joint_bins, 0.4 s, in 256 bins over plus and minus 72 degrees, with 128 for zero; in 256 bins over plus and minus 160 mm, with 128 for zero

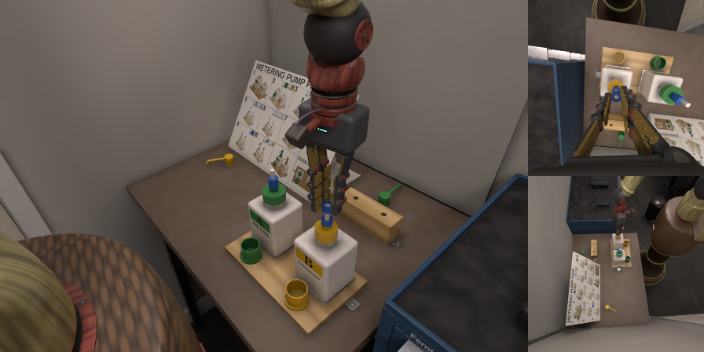R joints -14 10 42 101 0 26 -5, 483 115 222, 0 0 -100, -33 94 0, 19. Torso joints 417. Base. Camera 193 -232 610, 36 72 -59, 87 -49 -8

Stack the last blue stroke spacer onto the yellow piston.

128 131 130 127 128 125 128 29 128 128 128 128
